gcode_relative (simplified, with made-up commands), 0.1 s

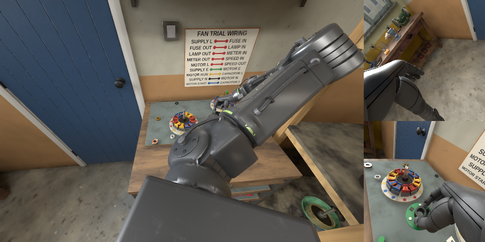R 22 -630 983, 19 32 -93, 85 -52 -1, 9, tips 13 24 104, 13 55 105, 6 37 56, -9 35 50, -18 34 45. L 504 262 1066, 0 0 -100, -100 0 0, 81, tips 13 10 103, 18 -89 104, 3 -90 105, -11 -90 102, -24 -88 86. Base. Head -75 43. Camera 72 -81 1406, 19 -71 -68, -97 -26 0

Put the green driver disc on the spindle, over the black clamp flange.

T1 G91 G1 X23.3 Y3.0 Z6.4 A0.0 B0.0 C1.6 S0.0
T1 M100 (ring) 0.3 1.4 -1.9
T1 M100 (little) -0.1 0.0 -1.2
